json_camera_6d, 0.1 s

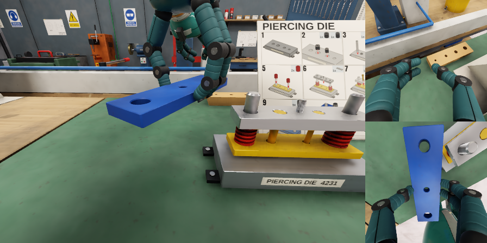R 0 -53 217, 0 90 43, 81 25 -53, 50, tips 0 -33 145, 12 34 146, -12 34 146. L 50 -214 495, 36 32 88, 87 22 -44, 21, tips 0 20 146, 12 -18 146, -12 -18 147. Base. Head 46 26. Camera 1053, 0 -90 -44
{"right": {"position": [0.000, -0.053, 0.217], "rotation": [0.584, -0.347, 0.734, 0.812, 0.251, -0.527], "gripper": 0.050, "thumb": [0.000, -0.033, 0.145], "index": [0.012, 0.034, 0.146], "middle": [-0.012, 0.034, 0.146]}, "left": {"position": [0.050, -0.214, 0.495], "rotation": [0.329, -0.923, 0.201, 0.873, 0.216, -0.438], "gripper": 0.021, "thumb": [0.000, 0.020, 0.146], "index": [0.012, -0.018, 0.146], "middle": [-0.012, -0.018, 0.147]}, "base": [0.000, 0.000, 0.000], "head": [0.800, 0.451]}

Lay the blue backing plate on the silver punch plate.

{"right": {"position": [0.037, -0.077, 0.196], "rotation": [0.774, -0.263, 0.576, 0.633, 0.329, -0.701], "gripper": 0.035, "thumb": [0.000, -0.003, 0.135], "index": [0.012, 0.009, 0.139], "middle": [-0.012, 0.009, 0.139]}, "left": {"position": [0.050, -0.214, 0.494], "rotation": [0.330, -0.922, 0.201, 0.873, 0.217, -0.437], "gripper": 0.021, "thumb": [0.000, 0.020, 0.146], "index": [0.012, -0.019, 0.146], "middle": [-0.012, -0.019, 0.147]}, "base": [0.000, 0.000, 0.000], "head": [0.798, 0.451]}
